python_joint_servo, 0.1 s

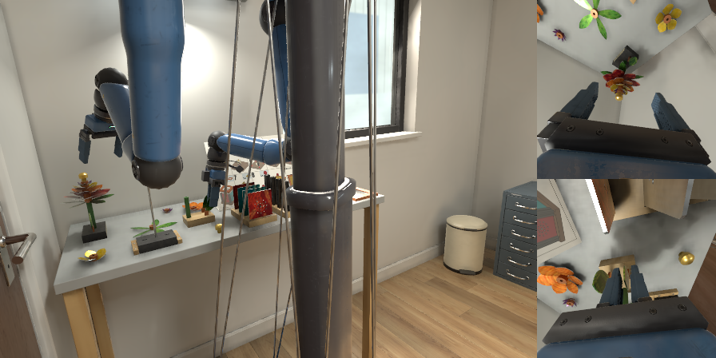R joints 2 -13 112 11 -93 -61, 377 -185 68, 11 18 -98, -86 51 0, 18. L joints -19 10 124 -10 -105 14, 527 99 287, 50 0 -86, 0 100 0, 94. Torso joints 832. Base. Camera -355 595 393, 51 -83 -23, -86 -52 -6
right.servo_j([0.035, -0.230, 1.955, 0.184, -1.618, -1.057])
right.gripper.move(0.018)
left.servo_j([-0.336, 0.178, 2.161, -0.172, -1.834, 0.248])
left.gripper.move(0.094)
torso.move(0.832)
base.move(0.000, 0.000, 0.000)

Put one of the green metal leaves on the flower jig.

right.servo_j([0.033, -0.231, 1.956, 0.182, -1.616, -1.057])
right.gripper.move(0.000)
